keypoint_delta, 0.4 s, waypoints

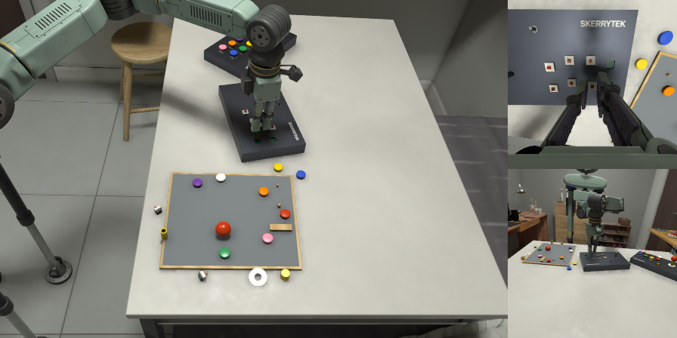R 63 717 762, 1 100 0, 27 0 -96, 13. Camera 789, 5 76 65, 100 -7 0

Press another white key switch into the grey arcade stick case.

R497511502502500494499500505
